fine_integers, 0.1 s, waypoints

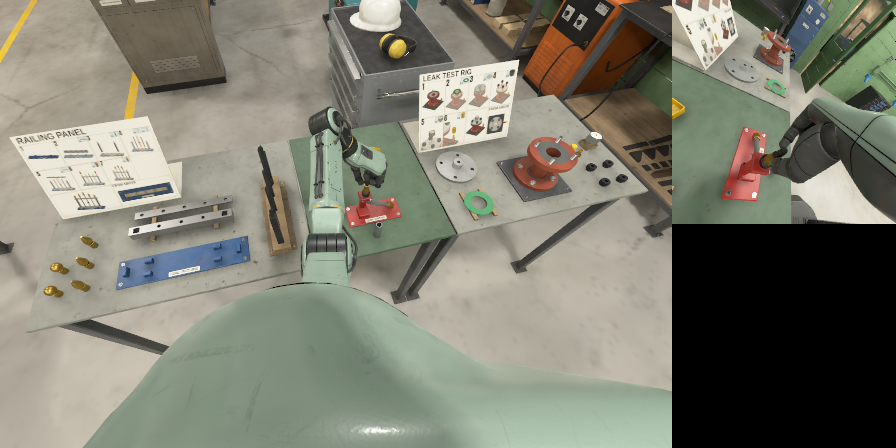R 655 -261 1058, 0 0 -100, -32 -95 0, 9, tips 20 37 149, 21 76 150, 8 53 89, -13 49 79. Base. Camera 95 -17 1791, 50 -13 -86, -24 -97 0
65529,-26055,105835,30997,-5015,9,882,1966,3655,14867,2073,7636,15015,838,5258,8944,-1341,4853,7936,0,0,0

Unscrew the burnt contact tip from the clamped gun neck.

65564,-26046,105728,30996,-4947,-53,117,1966,4155,14867,2173,7136,15015,832,5196,8870,-1340,4798,7876,-63,1,4
